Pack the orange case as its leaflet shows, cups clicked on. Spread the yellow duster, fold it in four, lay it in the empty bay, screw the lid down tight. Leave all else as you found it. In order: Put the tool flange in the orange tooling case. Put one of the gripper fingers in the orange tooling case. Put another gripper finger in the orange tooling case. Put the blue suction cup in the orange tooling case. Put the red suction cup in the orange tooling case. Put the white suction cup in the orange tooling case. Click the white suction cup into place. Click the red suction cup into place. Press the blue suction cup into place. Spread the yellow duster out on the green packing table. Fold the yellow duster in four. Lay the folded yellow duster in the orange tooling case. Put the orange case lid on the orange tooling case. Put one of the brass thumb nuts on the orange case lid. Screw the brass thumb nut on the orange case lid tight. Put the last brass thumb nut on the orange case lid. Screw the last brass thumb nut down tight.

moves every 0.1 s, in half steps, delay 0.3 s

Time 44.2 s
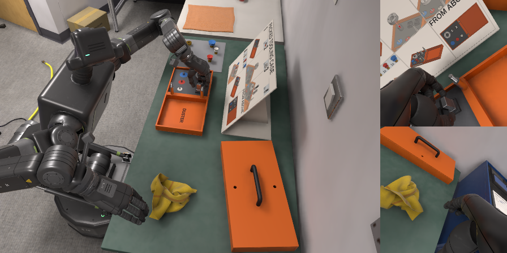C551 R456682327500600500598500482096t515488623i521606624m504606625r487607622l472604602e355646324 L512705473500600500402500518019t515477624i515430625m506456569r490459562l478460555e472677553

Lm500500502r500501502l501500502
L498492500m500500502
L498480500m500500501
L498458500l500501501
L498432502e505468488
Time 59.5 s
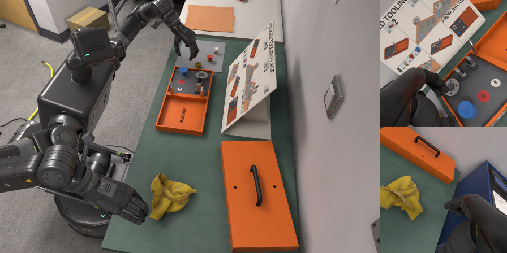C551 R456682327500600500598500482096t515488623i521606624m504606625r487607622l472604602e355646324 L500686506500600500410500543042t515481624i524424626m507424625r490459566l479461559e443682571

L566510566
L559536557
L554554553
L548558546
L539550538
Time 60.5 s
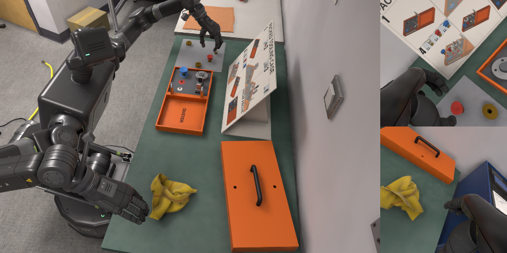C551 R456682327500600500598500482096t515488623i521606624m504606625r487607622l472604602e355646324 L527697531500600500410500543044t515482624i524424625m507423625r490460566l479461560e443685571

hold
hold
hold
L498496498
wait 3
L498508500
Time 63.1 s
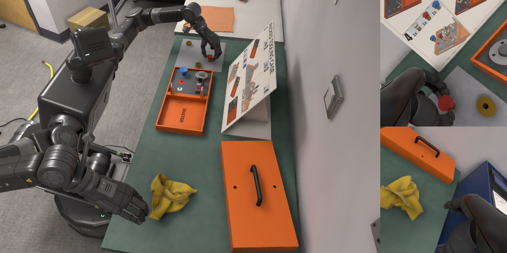C551 R456682327500600500598500482096t515488623i521606624m504606625r487607622l472604602e355646324 L528711531500600500410500543025t515473624i524433626m507433625r490460566l479461560e438685573

Lt502484495i498507497m499506497r500500497
Lt502483495i498508498m499507497r500500497l500500497
Li499509497m500508497r500500497
Lr500500497l501500498
Li499509497r500500497l501499498
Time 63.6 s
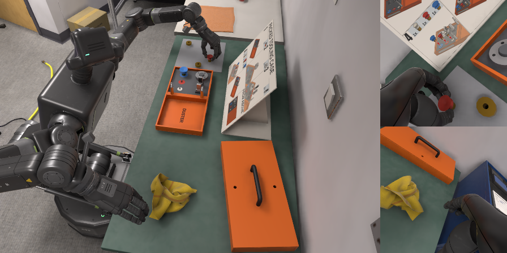C551 R456682327500600500598500482096t515488623i521606624m504606625r487607622l472604602e355646324 L528711531500600500410500543019t515470624i524437625m506437625r490460564l479461558e438685573

Lt501486496r500500497l500499498
L498494500
L498478500t500486496r500499497l500500498
L496458498
L489438489i499507498l500499498
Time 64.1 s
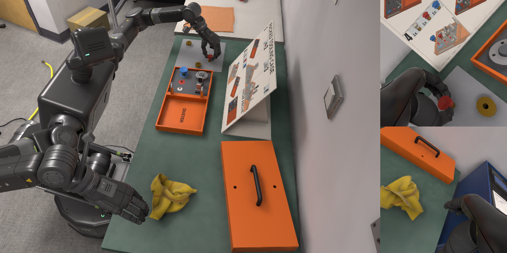C551 R456682327500600500598500482096t515488623i521606624m504606625r487607622l472604602e355646324 L528711531500600500410500543016t516469624i524438625m506438625r490460560l479460554e438685573

L480428476
L462432454r499499499l500499499e514488497
L444448433
L431468420
L427484415r500499499l500500499
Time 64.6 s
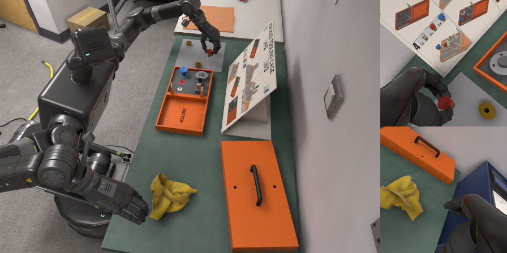C551 R456682327500600500598500482096t515488623i521606624m504606625r487607622l472604602e355646324 L525699528500600500410501543015t515468624i524439625m506438625r490459557l478459552e442685571

L427494411
L425496411
L425498411500500502500t500486495i499507498m500508497r500499500
L429502415
L438518426
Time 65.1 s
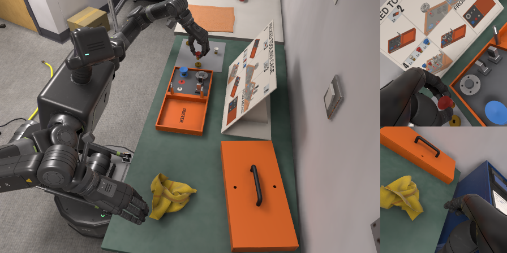C551 R456682327500600500598500482096t515488623i521606624m504606625r487607622l472604602e355646324 L508693508501600500410501543014t515468624i524439625m506438625r490458556l478458551e443683571

L451532443e517498493
L469540465e500496500
L485536487e490504505
L496524498e490506505
hold
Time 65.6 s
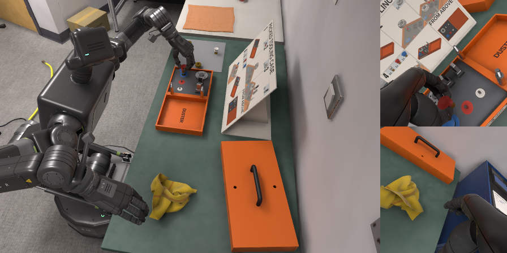C551 R456682327500600500598500482096t515488623i521606624m504606625r487607622l472604602e355646324 L493698490500600500410500543014t515468623i524440625m507438625r490457556l478458551e449683569

hold
hold
hold
hold
hold
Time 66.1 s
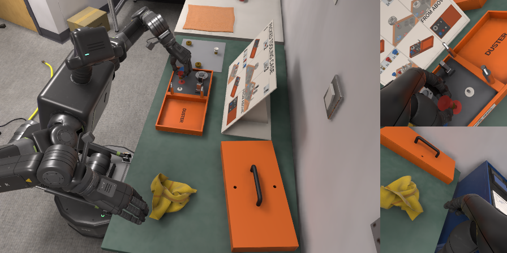C551 R456682327500600500598500482096t515488623i521606624m504606625r487607622l472604602e355646324 L493702489500600500410500543016t515470623i524439625m507438625r490457556l478458551e447683569

L500498502
hold
L500498502
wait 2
L500504502t502483496
L500508502
L500508502
L500506500
L500510500
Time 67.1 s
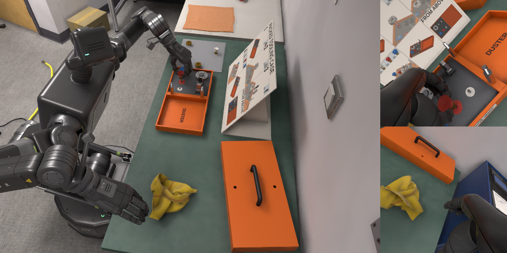C551 R456682327500600500598500482096t515488623i521606624m504606625r487607622l472604602e355646324 L493703489500600500410500543018t515471624i525438625m507437625r490457556l478458551e447684569

L498514500t502482495
L498516502
L498514500
L498508500
hold
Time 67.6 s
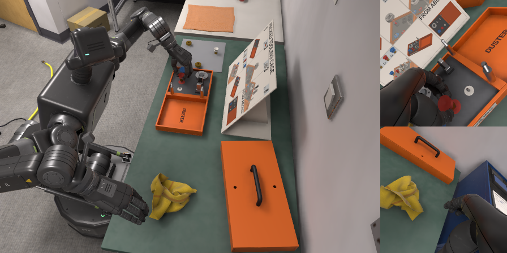C551 R456682327500600500598500482096t515488623i521606624m504606625r487607622l472604602e355646324 L493706489500600500410500543018t515471624i525438625m507437625r490457556l478458551e445684570

hold
Lt501486496i498507498m499506498
Lt500495499i499502499m500502499
Lt500501500i500499500m500499500
Lt500502500i500499500
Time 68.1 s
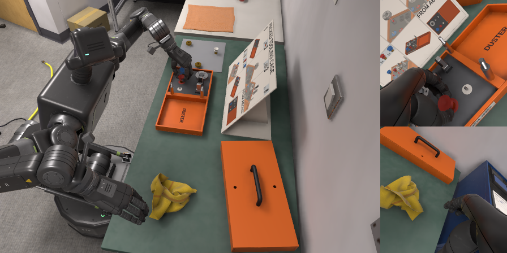C551 R456682327500600500598500482096t515488623i521606624m504606625r487607622l472604602e355646324 L493707489500600500410500543018t515471624i525438625m506437625r490457556l478458551e445684570

Lt500502500i500499500m500499500
Lt500502500i500498500m500498500
Lt500505500i500494500m500494500r500501501l500501501
Lt500507500i499491500m500491500r500500503
Lt500505500i499493500m500493500r500501504l501502505
Lm500497500r500501503l501501504
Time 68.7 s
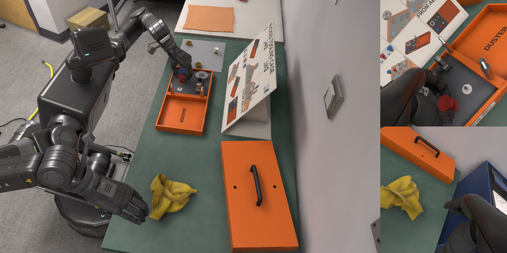C551 R456682327500600500598500482096t515488623i521606624m504606625r487607622l472604602e355646324 L493708489500600500410500543025t515474625i525435626m506434625r490457556l478458551e445684570

Lr500503504
Lr500502504l500500502
hold
Lr500500502l500500502
Lr500500502
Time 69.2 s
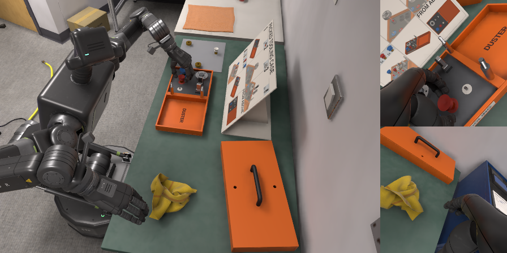C551 R456682327500600500598500482096t515488623i521606624m504606625r487607622l472604602e355646324 L493708489500600500410500543038t515480625i524427626m506427626r490460562l478460555e445684570

Ll500500502
L500496500
L500488500l501500501
L498478502l501500501
L498456500
L498434502t500499500i500501500m500501500
L503414506
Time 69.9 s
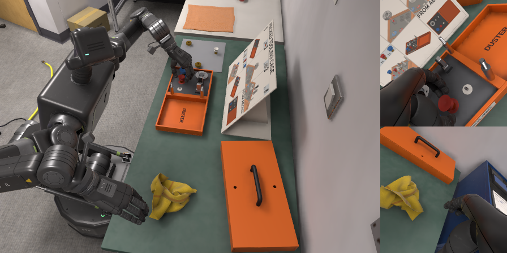C551 R456682327500600500598500482096t515488623i521606624m504606625r487607622l472604602e355646324 L493706489500600500410500543038t515480625i524427626m506427625r490460565l479461559e446684570

L509410515
L527430538
L545458562
L557476581
L562484590
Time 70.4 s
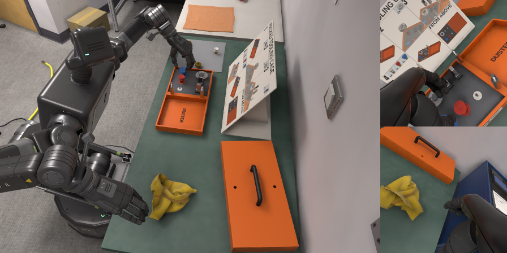C551 R456682327500600500598500482096t515488623i521606624m504606625r487607622l472604602e355646324 L495689491500600500410500543037t515479625i524427626m506428625r490460566l479461559e452681567

L562486590
L562486590
L564486590e494496503
L564486590
L561490588
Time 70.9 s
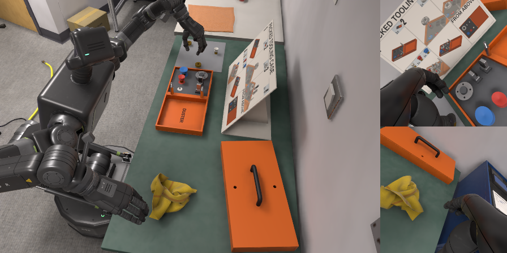C551 R456682327500600500598500482096t515488623i521606624m504606625r487607622l472604602e355646324 L510684512499600500410499543036t515479625i524427626m506428625r490460566l479461559e447682569

L557500581
L552522573
L545540562
L539554558
L535556553
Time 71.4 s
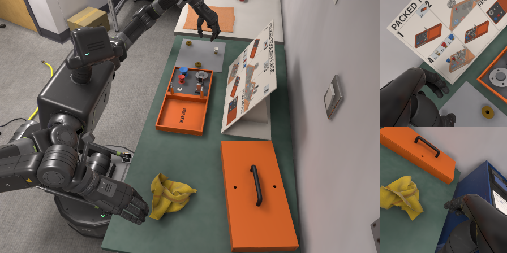C551 R456682327500600500598500482096t515488623i521606624m504606625r487607622l472604602e355646324 L525682533499600499410499543036t515479625i524427626m506428625r490460566l479461559e449682568

L530550545
L521536532
L511518515
hold
L498498500
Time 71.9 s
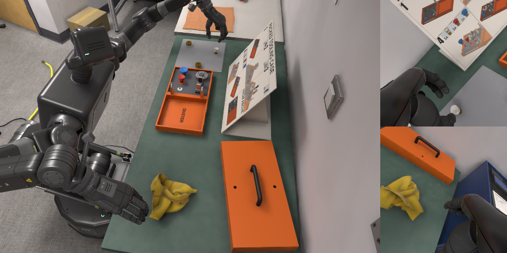C551 R456682328500600500598500482096t515488623i521606624m504606625r487607622l472604602e355646324 L535696546499600500410499543036t515479625i524428626m506428625r490460566l479461559e448685569

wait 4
L498496498
hold
hold
L498508498
L498518498
L500532498
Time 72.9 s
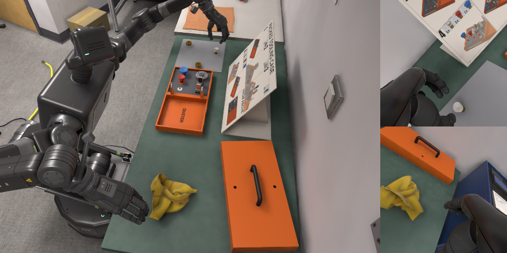C551 R456682327500600500598500482096t515488623i521606624m504606625r487607622l472604602e355646324 L536697547500600500410500543036t515479625i524428626m506428625r490460566l479461559e448685569

L502540498
L500544498
L498540500
L498530500
L498522500
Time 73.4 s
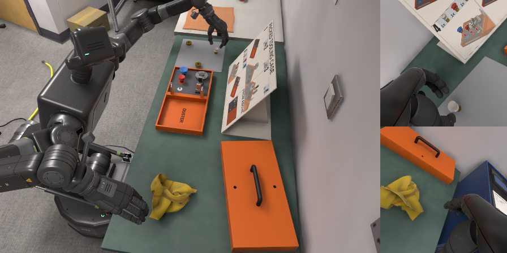C551 R456682327500600500598500482096t515488623i521606624m504606625r487607622l472604602e355646324 L536704547500600500410500543036t515479625i524428626m506428625r490460566l479461559e446686570

L498512500
hold
hold
hold
Lt500495500i500506500m500505500
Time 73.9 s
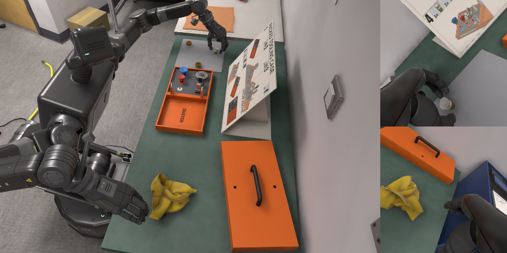C551 R456682327500600500598500482096t515488623i521606624m504606625r487607622l472604602e355646324 L536711547500600500410500543036t515479625i524428626m506428625r490460566l479461559e443686571

hold
Lt500495500i500506500m500506500
Lt500495500i500506500m500506500
Lt500495500i500506500m500505500
Lt500495500i500506500m500506500
Lt500495500i500506500m500506500
Lt500495500i500505500m500506500
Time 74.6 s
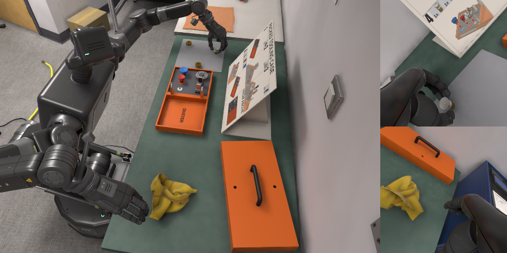C551 R456682327500600500598500482096t515488623i521606624m504606625r487607622l472604602e355646324 L536711547500600500410500543021t515472625i524436626m506436626r490460566l479461559e443686571

Lt500496499i499502499m500502499
Lt501489496i499504498m499503497r500499498l500500498
Lt501484494i498506497m499506496r500500497
Lr500500497l501500497
Lt501486496i498508497m500508497r500500497
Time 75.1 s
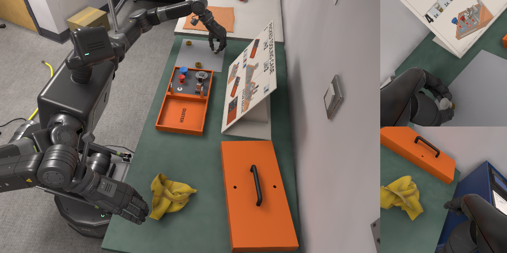C551 R456682327500600500598500482096t515488623i521606624m504606625r487607622l472604602e355646324 L536711547500600500410500543013t515469625i524441626m507440626r490460565l479461559e443686571

Li499509497r500500497l501499498
Lt501492498i499506498m500505498r500500497l500500498
Lr500500497l500500498
Ll500500498
L498494498t501491497r500499498l500499498
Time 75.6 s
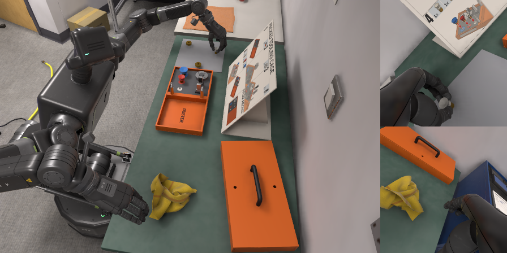C551 R456682327500600500598500482096t515488623i521606624m504606625r487607622l472604602e355646324 L536711547500600500410500543009t515466624i524442625m506441625r490460561l479460555e443686571

L498480498
L498460498
L493438491r499499499l500499498
L484428479
L468432455
